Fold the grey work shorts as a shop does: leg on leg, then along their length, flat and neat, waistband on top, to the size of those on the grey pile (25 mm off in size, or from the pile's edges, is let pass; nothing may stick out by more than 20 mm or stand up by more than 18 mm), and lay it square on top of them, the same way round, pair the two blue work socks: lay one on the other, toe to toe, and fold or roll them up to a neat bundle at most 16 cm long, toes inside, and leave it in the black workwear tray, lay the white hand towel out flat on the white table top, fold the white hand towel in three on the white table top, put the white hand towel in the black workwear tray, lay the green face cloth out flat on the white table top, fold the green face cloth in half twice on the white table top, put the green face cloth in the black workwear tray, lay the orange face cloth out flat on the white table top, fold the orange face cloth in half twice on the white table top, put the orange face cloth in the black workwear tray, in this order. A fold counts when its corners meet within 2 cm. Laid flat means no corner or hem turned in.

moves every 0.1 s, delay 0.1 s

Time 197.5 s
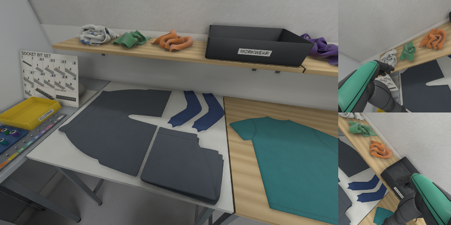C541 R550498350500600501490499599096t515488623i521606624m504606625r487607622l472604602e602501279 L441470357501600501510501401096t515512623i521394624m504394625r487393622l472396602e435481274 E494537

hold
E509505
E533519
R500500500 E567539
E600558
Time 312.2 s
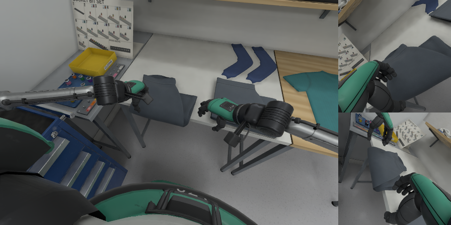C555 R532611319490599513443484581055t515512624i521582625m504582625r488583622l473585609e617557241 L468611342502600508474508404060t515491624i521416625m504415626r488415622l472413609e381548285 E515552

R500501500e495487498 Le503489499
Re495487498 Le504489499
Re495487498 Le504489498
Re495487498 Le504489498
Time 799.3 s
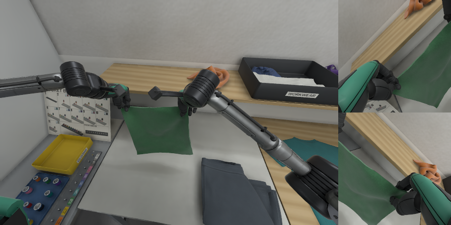C542 R510585347500600508497492600000t517548621i521559626m504554625r487549622l473551609e579577282 L455585355502600509469509405000t513442617i521455622m502445626r488452622l473450609e378529276 E508542

hold
hold
hold
hold
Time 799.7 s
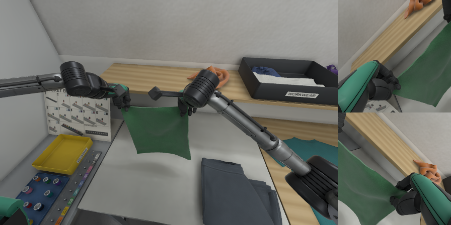C542 R510585347500600508497492600000t517548621i521559626m504554625r487549622l473551609e579577282 L455585355502600509469509405000t513442617i521455622m502445626r488452622l473450609e378529276 E508542

hold
hold
hold
hold
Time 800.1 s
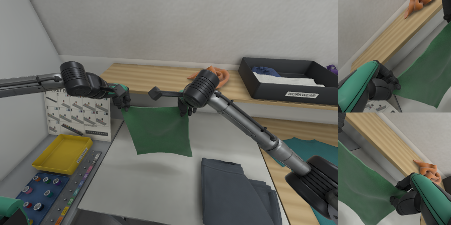C542 R510585347500600508497492600000t517548621i521559626m504554625r487549622l473551609e579577282 L455585355502600509469509405000t513442617i521455622m502445626r488452622l473450609e378529276 E508542

hold
hold
hold
hold
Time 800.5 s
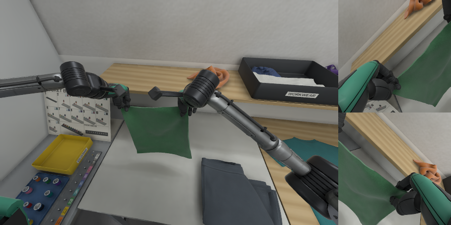C542 R510585347500600508497492600000t517548621i521559626m504554625r487549622l473551609e579577282 L455585355502600509469509405000t513442617i521455622m502445626r488452622l473450609e378529276 E508542

hold
R500499500
Re501501502 Le501500501
Re501503503 Le500503500
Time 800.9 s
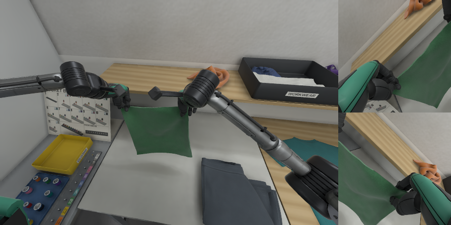C542 R510585347500600508497492600000t517548621i521559626m504554625r487549622l473551609e579577282 L455585355502600509469509405000t513442617i521455622m502445626r488452622l473450609e378529276 E508542

Re500506504 Le500507500
R500498500e498507505 L500498500e500509500
Re498508506 L500498500500500501500e500511500
R500498500e498509507 Le500513500
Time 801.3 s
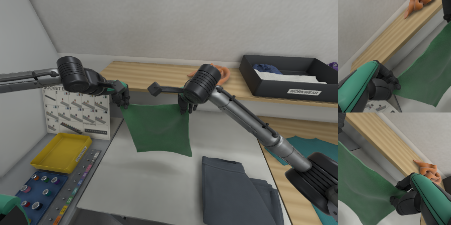C542 R510582346500600508497492600000t517548621i521559626m504554625r487549622l473551609e579576283 L455582355502600509469509405000t513442617i521455622m502445626r488452622l473450609e378527276 E508542

Re497510508 Le500514499
Re496511509 Le499515499
Re496512510 Le500516500
Re496512511 L500498500e500518500
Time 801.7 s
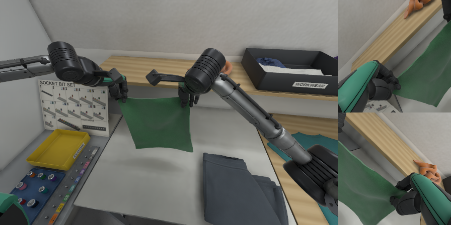C542 R510575345500600508497492600000t517548621i521559626m504554625r487549622l473551609e577573285 L455574353501600509469509405000t513442617i521455622m502445626r488452622l473450609e378526275 E508542

Re495512511 Le500518501
R500498500e495511511 Le500517501
Re495511511 Le500517502
Re495511511 Le501517503
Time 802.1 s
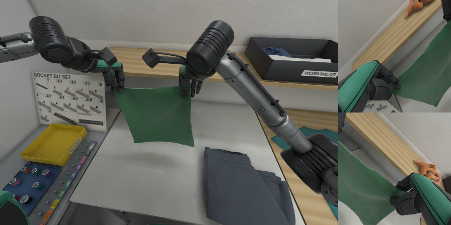C543 R509565343499600509497491600000t517548621i521559626m504554625r487549622l473551609e575568288 L454564351501600509469509405000t513442617i521455622m502445626r488452622l473450609e377524273 E508542

Re495511511 Le501517503
Re494510511 Le501517503
Re495509511 Le501516504
Re501503512 Le501515504
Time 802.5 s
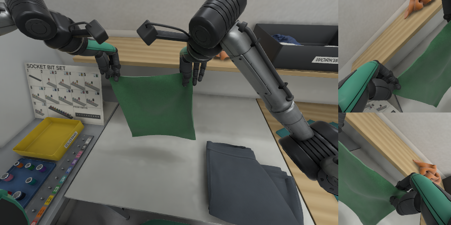C545 R509555341499600509497491600000t517548621i521559626m504554625r487549622l473551609e572564290 L454555349501600509469509405000t513442617i521455622m502445626r488452622l473450609e377522272 E508542

Re507497512 L500500501e502516505
Re509495511 Le502516505
Re508495510 L500500500e502515505
R500500500e506497510 Le502515505
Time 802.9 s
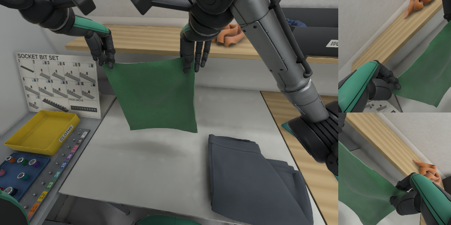C546 R509545338500600509497491600000t517548621i521559626m504554625r487549622l473551609e573554292 L454546346501600509469509405000t513442617i521455622m502445626r488452622l473450609e377520271 E508542

Re504499509 Le502515506
R500500501e503499507 L500500500e502512505
R500500501e503498505 L500500501e502508504
Re503499503 L500501500e501506503
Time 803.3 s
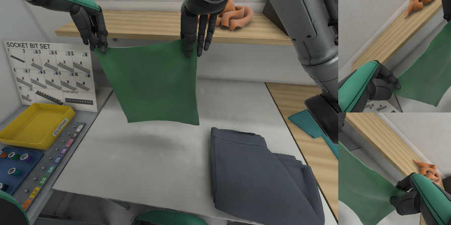C548 R508537335500600508497492600000t517548621i521559626m504554625r487549622l473551609e575544292 L453537343501600509469509405000t513442617i521455622m502445626r488452622l473450609e378517269 E508542

Le501506503
hold
hold
hold
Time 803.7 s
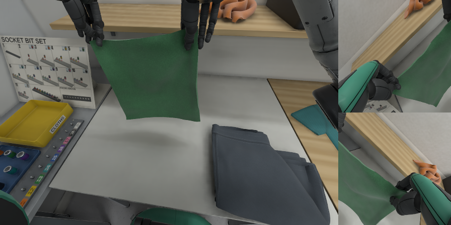C549 R508534333500600508497492600000t517548621i521559626m504554625r487549622l473551609e575541292 L453534341501600509469509405000t513442617i521455622m502445626r488452622l473450609e378517269 E508542

hold
hold
R500505495e508497498 L500505495
R499510491e512495497 L499509491
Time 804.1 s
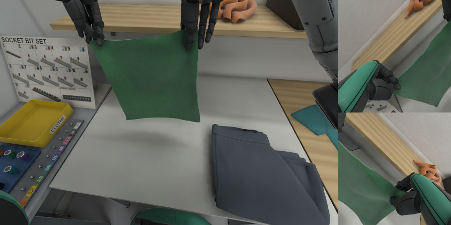C549 R508534333500600508497492600000t517548621i521559626m504554625r487549622l473551609e575541293 L453534341501600509469509405000t513442617i521455622m502445626r488452622l473450609e378517269 E508542

R499512489e514494496 L498510489
R499511489e514493495 L498510489
R499510489e512493495 L498510490499500499500
R499511490e510493496 L499510490
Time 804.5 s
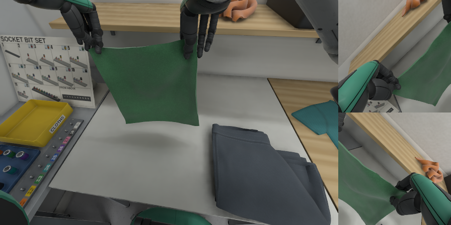C549 R507538329500600509497491600000t517548621i521559626m504554625r487549622l473551609e580538291 L452538337501600509469509405000t513442617i521455622m502445626r488452622l473450609e376520266 E508542

R499512490e510492496 L499511489
R499511490e511491495 L498511489
R499511489e510490495 L498510490
R499511488e510490495 L498510489
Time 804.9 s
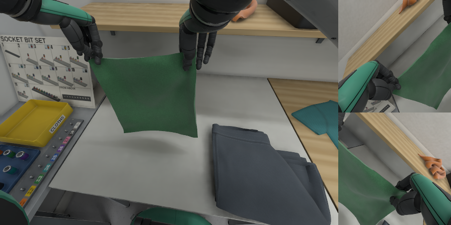C549 R507543325500600509497491600000t517548621i521559626m504554625r487549622l473551609e585534289 L452542332502600508469508405000t513442617i521455622m502445626r488452622l473450609e374523262 E508542

R499511489e510489495 L499510489
R499510491e508488495 L499509491500500499500
R500506494 L499506494
R500502498
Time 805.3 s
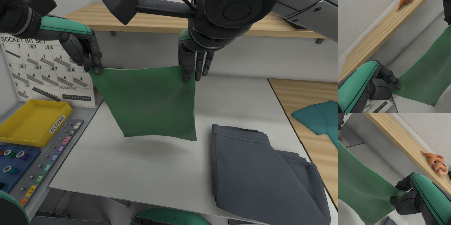C549 R506548320499600509497491600000t517548621i521559626m504554625r487549622l473551609e589529287 L451546328503600508469509405000t513442617i521455622m502445626r488452622l473450609e372527259 E508542

hold
hold
hold
hold
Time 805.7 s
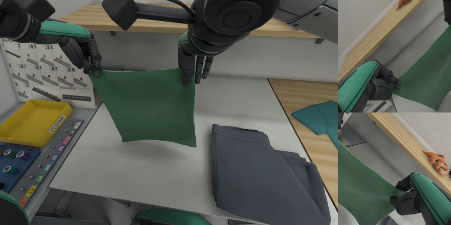C549 R506548320499600509497491600000t517548621i521559626m504554625r487549622l473551609e589529286 L451547328503600508469509405000t513442617i521455622m502445626r488452622l473450609e372527258 E508542

hold
hold
hold
hold
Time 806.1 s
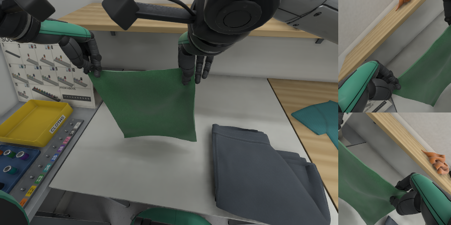C549 R506548320499600509497491600000t517548621i521559626m504554625r487549622l473551609e589529286 L451547328503600508469509405000t513442617i521455622m502445626r488452622l473450609e372527258 E508542

hold
hold
hold
hold
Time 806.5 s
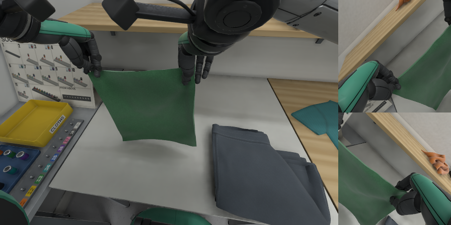C549 R506548320499600509497491600000t517548621i521559626m504554625r487549622l473551609e589529286 L451547328503600508469509405000t513442617i521455622m502445626r488452622l473450609e372527258 E508542

hold
hold
hold
hold
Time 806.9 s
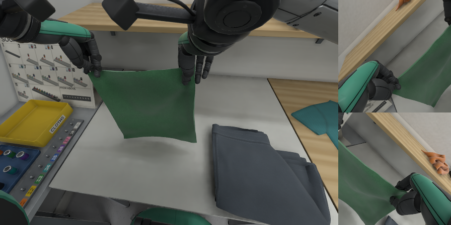C549 R506548320499600509497491600000t517548621i521559626m504554625r487549622l473551609e589529286 L451547328503600508469509405000t513442617i521455622m502445626r488452622l473450609e372527258 E508542

R499506502e501497499 L500501503
R498512505500501500500e502493498 L500501507
R497515506e501496499 L499502508
R497515506500501500500 L499502508
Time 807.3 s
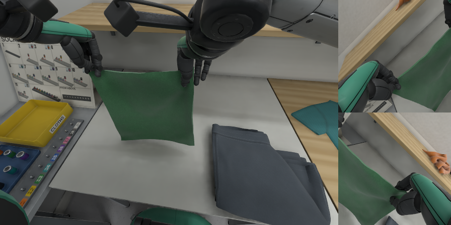C549 R506551321500600509498491600000t517548621i521559626m504554625r487549622l473551609e590528286 L451547329503600508469509405000t513442617i521455622m502445626r488452622l473450609e372527259 E508542

R498515506500502500500 L499502508
R498514506501502500500 L500502508
R499513508 L501507510
R501512510 L501512512
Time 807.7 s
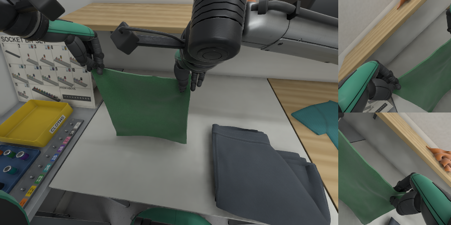C549 R505558324500600509500491600000t517548621i521559626m504554625r487549622l473551609e589530287 L450548333503600508469509405000t513442617i521455622m502445626r488452622l473450609e373526260 E508542

R502511511 L501513513
R501511511 L502513513
R501511511 L502514512
R501511510 L501514512
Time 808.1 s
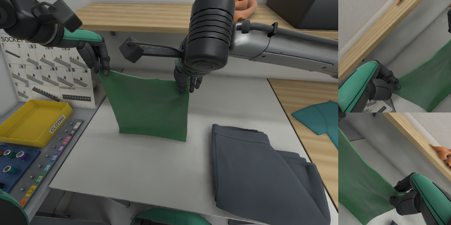C549 R505563328500600509500491600000t517548621i521559626m504554625r487549622l473551609e589532286 L451554338503600508469508405000t513442617i521455622m502445626r488452622l473450609e374526263 E508542

R502510511500500500500 L502513513
R502511511 L502513513
R502512512 L502514514
R502512513 L501514515
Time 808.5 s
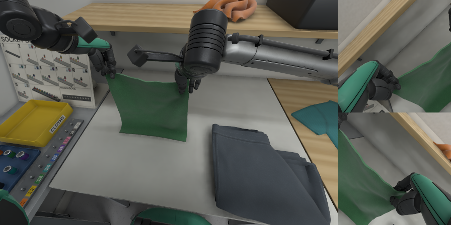C549 R506568333500600509500491600000t517548621i521559626m504554625r487549622l473551609e589535286 L452560344503600508469508405000t513442617i521455622m502445626r488452622l473450609e375525266 E508542

R501512513 L502513515
R501512513 L502513515e506496510
R502512513 L502514514e506496510
R502511514 L502513515e505496509
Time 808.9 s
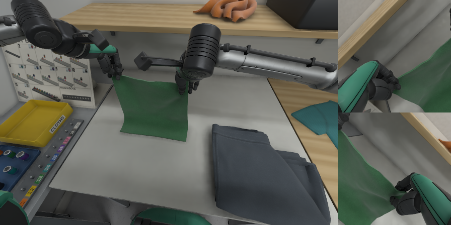C549 R506573339500600509500491600000t517548621i521559626m504554625r487549622l473551609e589538286 L453566351503600508469508405000t513442617i521455622m502445626r488452622l473450609e377524270 E508542

R502512514 L502514515
R502512513 L502513515
R502512513 L502513514
R502511513 L502513515
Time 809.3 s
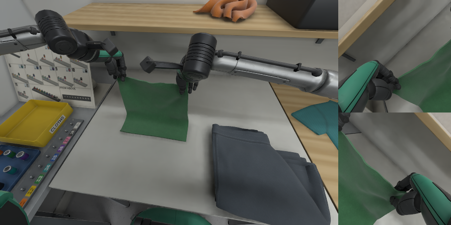C549 R507579345500600509500491600000t517548621i521559626m504554625r487549622l473551609e588540287 L454572357503600508469508405000t513442617i521455622m502445626r488452622l473450609e379523275 E508542

R502512513 L502514515
R502512514 L502513515
R502512514 L502513515
R502512513 L502513515
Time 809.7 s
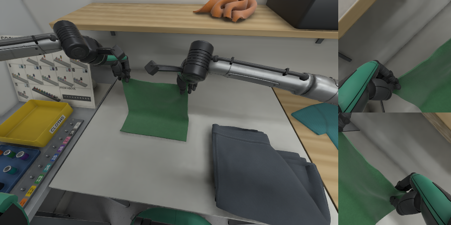C549 R508584351500600509500491600000t517548621i521559626m504554625r487549622l473551609e587543287 L454578364503600508469508405000t513442617i521455622m502445626r488452622l473450609e382523280 E508542

R502512513 L502514515
R502511513 L502514515
R502511513 L502513515
R502512514 L501513515
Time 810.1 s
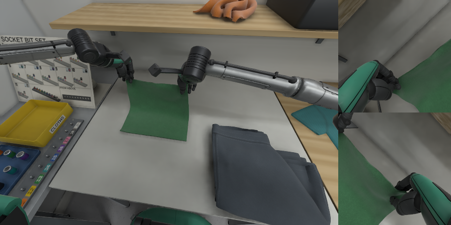C549 R509589357500600509500491600000t517548621i521559626m504554625r487549622l473551609e585545288 L456584371503600508469508405000t513442617i521455622m502445626r488452622l473450609e386524285 E508542

R502512514 L502513515
R501511514500501500500 L502514515e512501513
R502511513 L502513515500500501500
R502512514499501500500 L502513516
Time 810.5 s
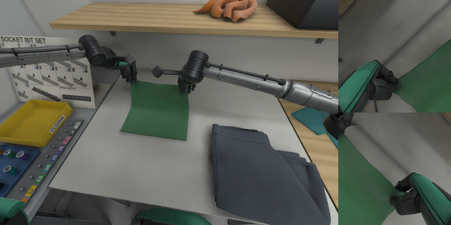C549 R510594364500600509501491600000t517548621i521559626m504554625r487549622l473551609e582547288 L456591378503600508469508405000t513442617i521455622m502445626r488452622l473450609e391525290 E508542

R502511514 L502513516
R502511514 L502513515
R502512514500501500500 L502513515500500500500
R502512513 L502513516
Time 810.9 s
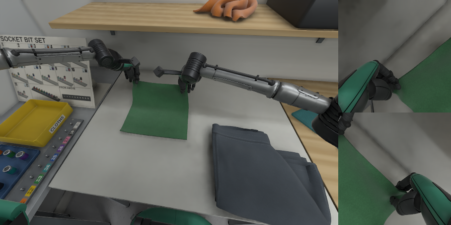C549 R511599370501600507501493600000t517548621i521559626m504554625r487549622l473551609e579549289 L457596385502600507469508405000t513442617i521455622m502445626r488452622l473450609e396526295 E508542

R502511513499501500500e491500503 L502514516
R502511514 L503513516500500500500
R502511514500501500500 L503513516
R502511514500501500500 L502513515
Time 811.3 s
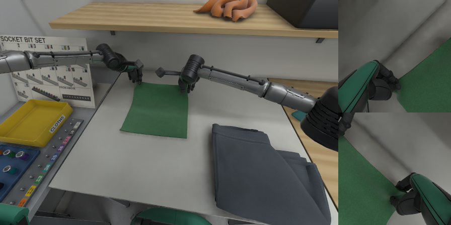C549 R512605376500600506503494600000t517548621i521559626m504554625r487549622l473551609e575550291 L458602392502600507469507405000t513442617i521455622m502445626r488452622l473450609e402530300 E508542

R502510513498501500500 L501513514500500500500
R501509511497502500500 L502512514499500501500
R501508511497502501500 L502512514
R502508512497501500500 L502512514499500500500
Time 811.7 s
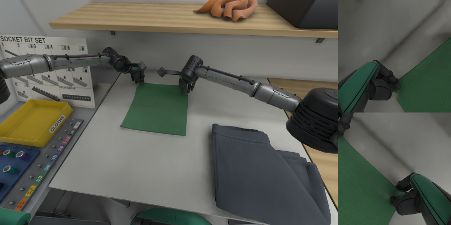C549 R512609381500600503505497600000t517548621i521559626m504554625r487549622l473551609e569552292 L459608398502600505469506405000t513442617i521455622m502445626r488452622l473450609e409534304 E508542

R502509511497501500500 L502512513499500500500
R501508510497502500500 L502511513499500501500
R501504506 L501507508
hold
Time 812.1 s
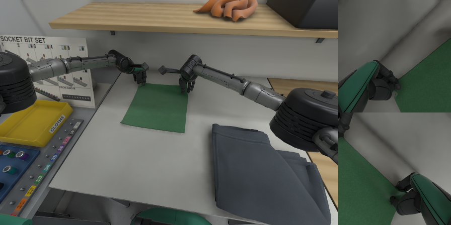C549 R513613386500600497507503600000t517548621i521559626m504554625r487549622l473551609e561552293 L460614404501600503468503405000t513442617i521455622m502445626r488452622l473450609e417540307 E508542

R500499500500500500500
hold
hold
hold
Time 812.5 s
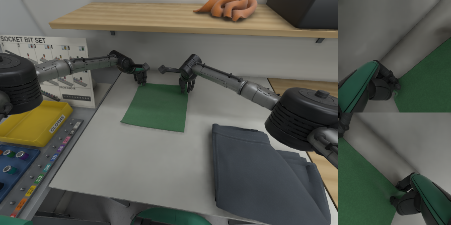C549 R513614387500600497507503600000t517548621i521559626m504554625r487549622l473551609e559552294 L460614405501600503468503405000t513442617i521455622m502445626r488452622l473450609e418540308 E508542

hold
R501500501 L501499501t506484490
R501500503501500500500t502519490i498480492m500493497r500502500l499502500 L501499503t505491495i499507496m503509495r500499500l499498500
R500500505502500500500t499500499i499493496m500502499r500508500l500506500 L501499504t503510504i500494501m502500498r500492500l498492501
R500500505t499490503i500497498m500503500l500507500 L501499504t502519507i500491503m502499499l499492500
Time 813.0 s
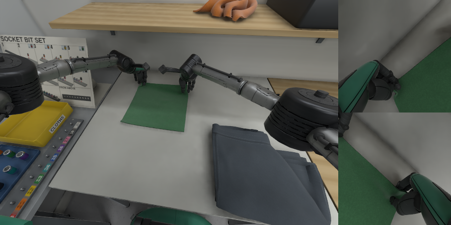C549 R513614388500600497507503600000t517548621i521559626m504554625r487550622l473551609e559552294 L460614405501600503468503405000t514442617i521455622m502445626r488451622l473450609e419541308 E508542

R501500504501500500500t499482504i501504499m500510501r500513500l499511500 L501499504t501528508i500485503m501493499r500488500l500490500
R501499504502500500500t498484504i500500499m500506501r500505500l500506500 L501499504500499499500t502528509i500490503m501497499r500496500l501496499
R501499505t499485501i500507500m500509500r500508500l500508500 L501498503t502539509i500485503m502490499r500493500l500493500
R501498505502500500500t500497500i500502500m500501500r500502500l501503500 L500497502t503541511i501488504m502493501r500499500l501498500
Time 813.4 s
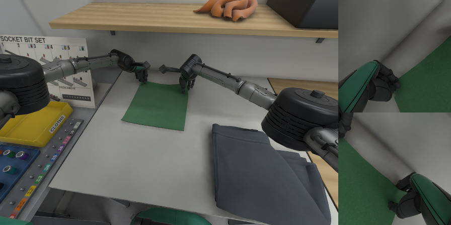C549 R514614390500600500507500600013t515533624i521561625m504562625r487562622l472562609e558553294 L461614407501600503469504405000t514443616i521452622m503443625r488440622l472440609e421542308 E508542

R501497505t500495500i500507501m500506500r500507500l500508500 L500496502501500500500t505551509i500482504m502488500r500494500l500493500
R501497506502499500500t500499500i500503500m500502500r500503500l500504500 L499496502t504520503i500491502m500497500r500498500l500497500
R500497506t500493500i500508500m500508500r500508500l500509500 L499496502501500500500t499499499i499492500m499495500r500493500l500492500e501496501
R500496505502499500500t500499500i500501500m500501500r500501500l500502500 L499496502t498491499i499492500m499496501r500492500l500492500e501495500
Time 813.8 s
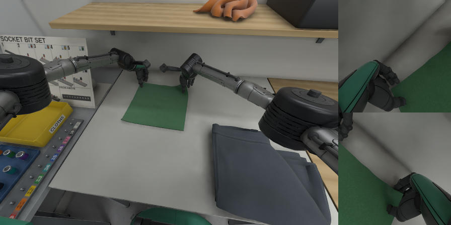C549 R514613392500600502506498600025t515527624i521566625m504567625r487567622l472569609e556552294 L461613408502600504469504405039t517488626i522437625m505433625r488436622l472434609e421541308 E508542

R501492505502499500500t500494500i500506500m500506500r500506500l500506500 L499492500t498493499
R502488505502498500500t500498500i500502500m500502500r500502500l500502500 L498488498i500496500m500498500
R502486504502498500500t500494500i500506500m500506500r500506500l500505500 L498487497
R502486503501498500500t500498500i500502500m500501500r500501500l500501500 L498487497
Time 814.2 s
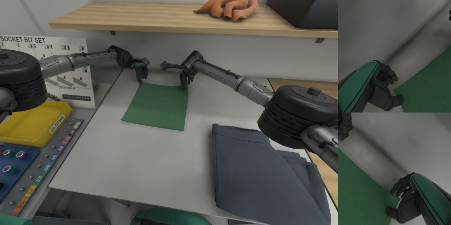C549 R514610395500600505504495600035t515522624i521572625m504572625r487572622l472574609e556551294 L460609408502600505469505405035t515479625i521429625m504429626r488428622l472426609e420539308 E508542

R502486504501498500500t500498500i500502500m500502500r500502500l500502500 L497486497
R501487504502498500500 L498487497
R500492502501498500500 L499492499
hold
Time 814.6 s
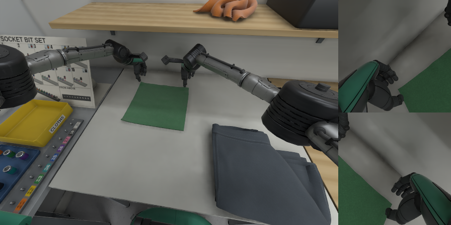C549 R515604396500600507501493600040t515520624i521574625m504574625r487575622l472577609e557549295 L459604407502600505469505405034t515478625i521429625m504429625r488428622l472426609e417536307 E508542

R500499500
hold
hold
hold
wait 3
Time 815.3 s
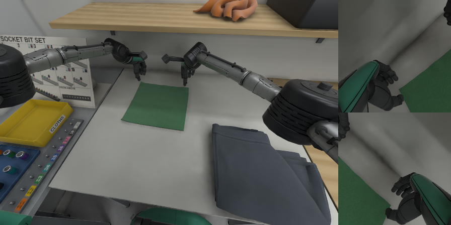C549 R515603397500600507500493600040t515520624i521574625m504575625r487575622l472577609e557549295 L459603407502600505469505405034t515478625i521429625m504429625r488428622l472426609e417535307 E508542

hold
R500499499
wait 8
R501507501499501500500t500502500i500499500r500497500l500497500 L501506502t500499500i500501500m500501500r500501500l500501500
R502514503498502500500t501509499i500496500m500498500r500495500l500495500 L502514505499499501500t500498500i500502500m500502500r500502500l500502500
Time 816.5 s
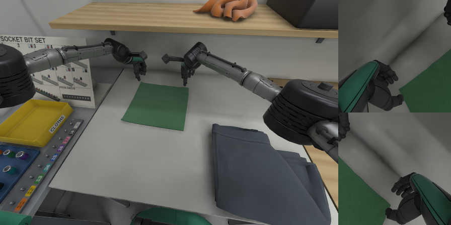C549 R515603396500600507500493600040t515520624i521574625m504575625r487575622l472577609e557549295 L459603407502600505469505405034t515478625i521429625m504429625r488428622l472426609e417535307 E508542

R502518505497502500500t500504500i500495500m500495500l500496500 L502518506498499501500t500494499m500501500
R503517505497502499500 L502516506t500498500m500501500
R502514502498502499500t500508498i500495499m500497499l500499500 L501513503499500500500
R500511499t500499500i500499500m500499500 L500511501
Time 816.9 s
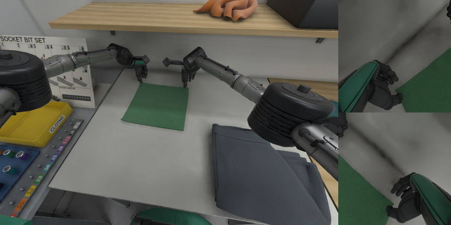C549 R516610398500600503503497600031t515525624i521570625m504571625r487570622l472573609e548550294 L460610409501600502470503405029t515474624i521431625m504430625r488430622l472428609e423541309 E508542

R500511499t501506499i500497500m500498500 L500511500t500501500
R500510500t500496501i500502500m500500501 L500510500
R500506500t500497501i500501500 L500506500
Re494498499
